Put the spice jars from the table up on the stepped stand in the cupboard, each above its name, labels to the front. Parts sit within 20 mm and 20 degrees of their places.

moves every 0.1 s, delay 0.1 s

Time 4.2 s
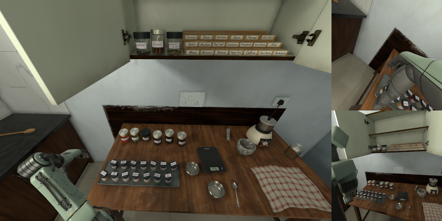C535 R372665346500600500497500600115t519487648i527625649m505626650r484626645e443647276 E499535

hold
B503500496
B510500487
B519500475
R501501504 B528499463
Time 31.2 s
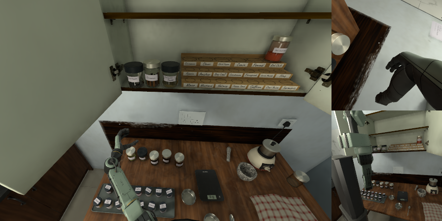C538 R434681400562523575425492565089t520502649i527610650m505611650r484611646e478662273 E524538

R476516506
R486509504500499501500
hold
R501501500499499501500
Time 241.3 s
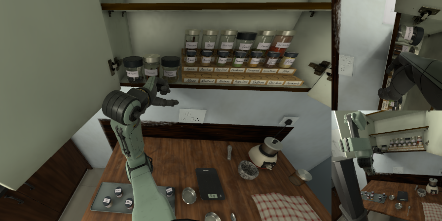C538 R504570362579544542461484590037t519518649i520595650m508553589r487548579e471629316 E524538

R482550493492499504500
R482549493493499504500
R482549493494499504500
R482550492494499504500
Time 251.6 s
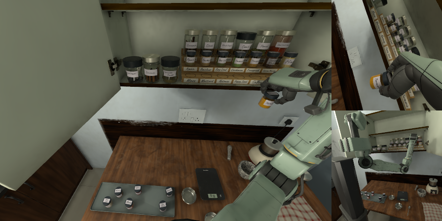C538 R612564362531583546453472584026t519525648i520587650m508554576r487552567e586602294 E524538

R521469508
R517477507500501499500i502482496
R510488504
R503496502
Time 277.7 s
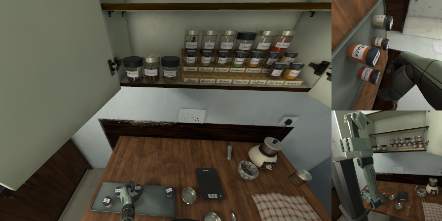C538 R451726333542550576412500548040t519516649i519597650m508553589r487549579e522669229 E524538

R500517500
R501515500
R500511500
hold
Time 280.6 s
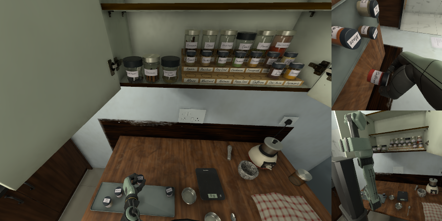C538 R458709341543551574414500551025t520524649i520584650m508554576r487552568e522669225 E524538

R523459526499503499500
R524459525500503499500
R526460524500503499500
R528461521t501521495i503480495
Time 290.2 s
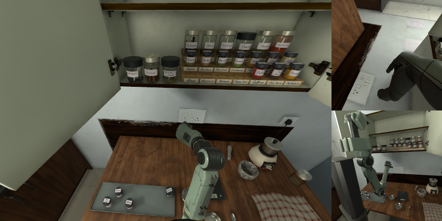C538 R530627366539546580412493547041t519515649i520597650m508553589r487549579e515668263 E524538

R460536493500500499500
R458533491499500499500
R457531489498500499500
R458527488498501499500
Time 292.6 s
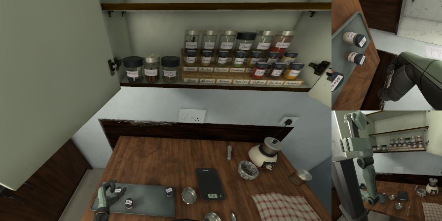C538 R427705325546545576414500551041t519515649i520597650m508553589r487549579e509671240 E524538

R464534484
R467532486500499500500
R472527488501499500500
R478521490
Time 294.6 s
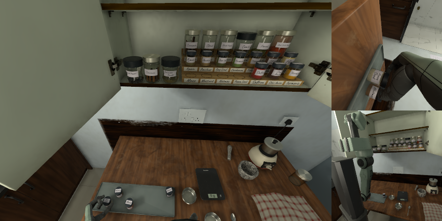C538 R405735315546543578414500551041t519515649i520597650m508553589r487549579e482669245 E524538

Rt500502500i500498500
Rt500505500i500495500
Rt500509500i500492500
Rt500511500i500490500
Rt500503500i500496500
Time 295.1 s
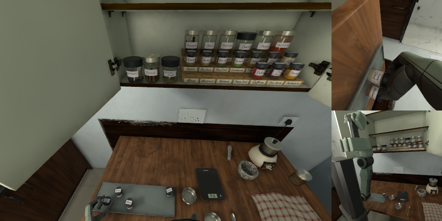C538 R405735315546543578414500551034t519519649i520592650m508553589r487549579e482669245 E524538

Rt501516497i502484497m500500498r500500498
Rt502530492i504470491m500500496r500500496
Rt504539487i506462486
Rm500500496r500500497
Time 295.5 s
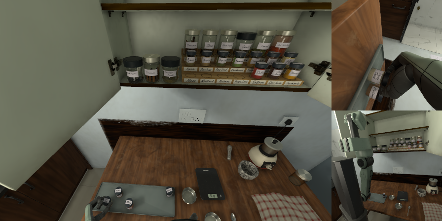C538 R405735315546543578414500551024t519526648i520586650m508553587r487549577e482669245 E524538

Rt504539487i507461486m500500496r500500497
Rt503537488i506463487m500500496r500500497
Rt503534489i506465489m500500496r500500497
Rt503530491i505470491m500500496r500501497
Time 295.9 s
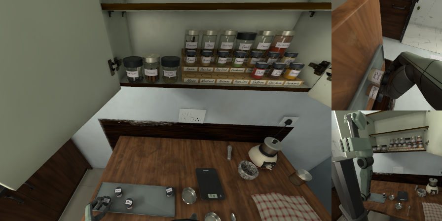C538 R405735315546543578414500550023t520527648i519586649m508553582r487549573e482669245 E524538

R500498500t502525493i504474493r500501497
R500491500t502522494i504476494m500500497r500501497
R501483500t501521495i503478495m500501497
R504473500t501521495i503479495r500501498
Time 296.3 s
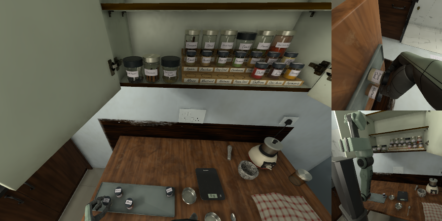C538 R405733315546543578414500550024t520526648i520586650m508553578r487550569e483669244 E524538

R507464501t502523495i503476494r499502499
R513460504t502524494i504475494
R519460507t502526493i504473493
R526461512i504474493
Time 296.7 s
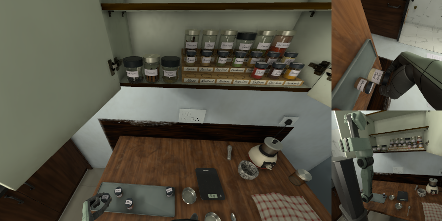C538 R408719316545544578414500550025t519526648i520586650m508554576r486552568e492670243 E524538

R531463516
R535465518
R537466520t502525494i504476494
R537468521
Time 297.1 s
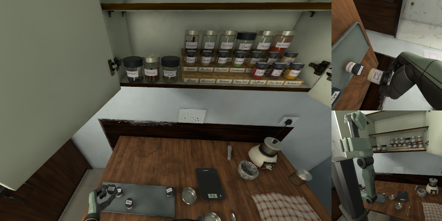C538 R421702322545544578414500550025t519526648i520586650m508554576r486552568e505671241 E524538

R537469521
R538469521501499500500
R538469522
R539470522501500499500
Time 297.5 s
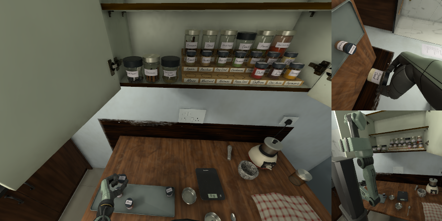C538 R438688332544544578413500549025t519526648i520586650m508554576r486552568e516671236 E524538

R538470521
R538470522
R538471522501499500500
R538471522
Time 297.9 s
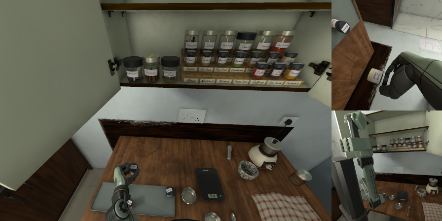C538 R454675341544544578413500549025t519526648i520586650m508554576r486552568e519670229 E524538

R537472521
R536473520501499499500
R535474519
R535475518500498500500
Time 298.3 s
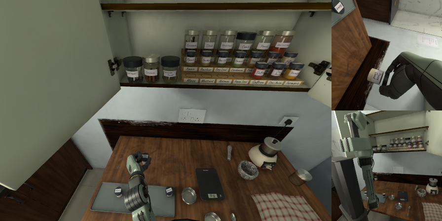C538 R471663351542543580412500547025t519526648i520586650m508554576r486552568e514670226 E524538

R535475518500498500500
R535475518500498500500
R536475518500498500500
R538474517500498500500
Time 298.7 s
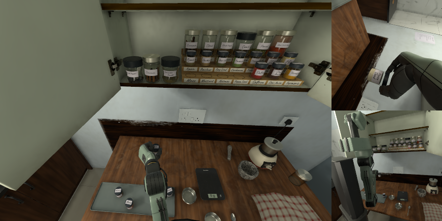C538 R486652359539543581410499544025t519526648i521586650m508554576r486552568e507671232 E524538

R539471517500498500500
R540468516500498500500
R540467513500498500500
R539465510500498500500
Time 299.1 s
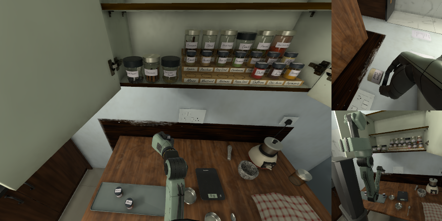C538 R503639366536543583408499540025t519526648i521586650m508554576r486552568e506671249 E524538

R537463508
R536461505500500500500
R535459502t503525494
R533458500
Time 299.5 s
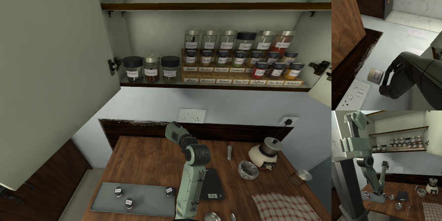C538 R520623370534543584407499538025t519526648i521586650m508554576r486552568e515667269 E524538

R532458498
R531457497
R530456496500501499500
R530455496
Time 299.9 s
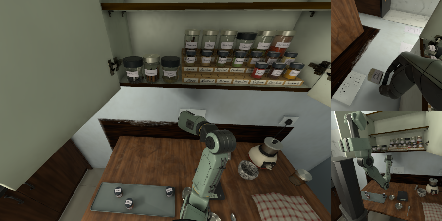C538 R534604369534543584407499538025t520526648i521586650m508554576r486552568e531656287 E524538

R529456496500502500500
R529455496
R529455496
R528455497501501500500
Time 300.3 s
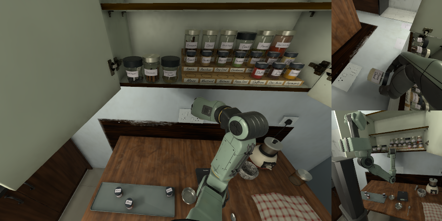C538 R547584367535543583408499539025t520526648i521586650m508554576r486552568e549640300 E524538

R528455498
R527455499501501500500
R525458501501502500500
R523462503
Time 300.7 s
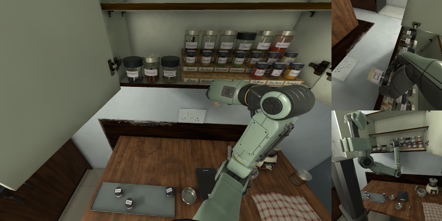C538 R560564366536542583408499540025t520526648i521586650m508554576r486552568e565622305 E524538

R519468504500501500500
R514476504
R507487503
R502496501501501500500
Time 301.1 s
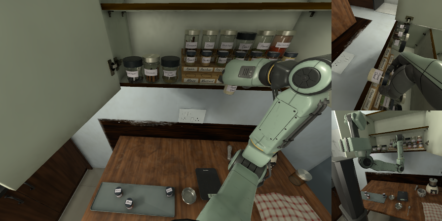C538 R568550368537543583409499541025t520526648i521586650m508554576r486552568e573607307 E524538

hold
R499501500
hold
R500500500
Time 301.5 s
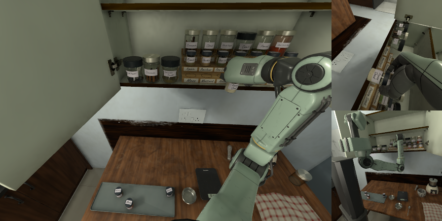C538 R569549368538542583409498542025t520526648i521586650m508554576r486552568e573607307 E524538

R504493503
R510484507500501500500
R517476514499502499500
R521472521499502499500
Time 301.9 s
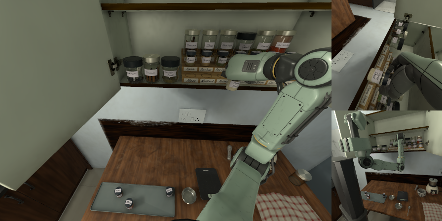C538 R571546370538542582410498543025t520526648i521586650m508554576r486552568e574604308 E524538

R522475527500502500500
R522481530500502500500
R519490529500502499500
R516498526501502499500
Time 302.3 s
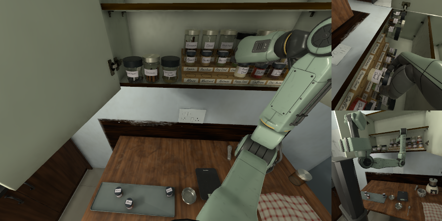C538 R581536381540544580411499545025t520526648i521586650m508554576r486552568e575591312 E524538

R513507522501502499500
R509514517
R506517511501501500500
R503516505
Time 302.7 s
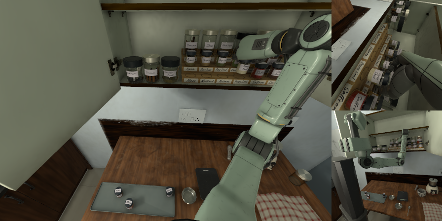C538 R587538391542543580412500547025t520526648i521586650m508554576r486552568e573591314 E524538

R500511501
R499505500
hold
hold
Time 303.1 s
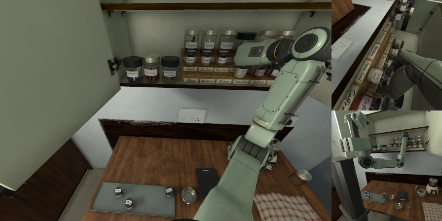C538 R587543392543543580412499547025t520526648i521586650m508554576r486552568e572596313 E524538

Rt503524494
Rt501512498i501489498
Rt499500500i500500501
Rt500499500i500501500
hold
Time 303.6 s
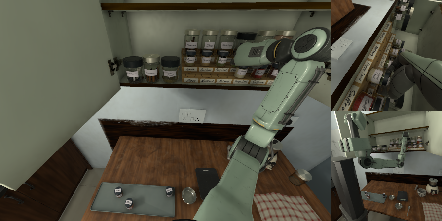C538 R587543392543543580412500547026t520525649i520587650m508554576r486552568e572596313 E524538

Rt500499500i500500499
Rt500499500i500501500
Rt500495500i500505500m500500501r500499501
Rt500491500i500509500m500499506r500498505
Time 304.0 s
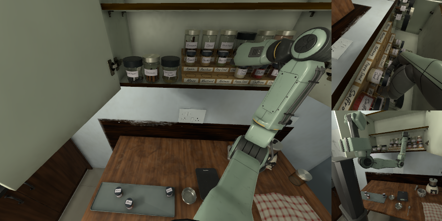C538 R587543392543543580412500547029t520523649i520588650m508554576r486552568e572596313 E524538

Rt500493500m500499507r501497508
Rm500500507r501497508
Ri499501500m499500507r500499506
Rm499500506r500500504
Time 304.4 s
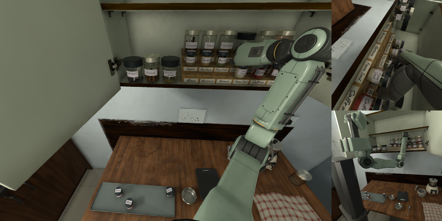C538 R587543392543543580412500547040t520516649i520597650m508553582r487549575e572596313 E524538

Rm500499505
hold
Rr500500501
hold
hold
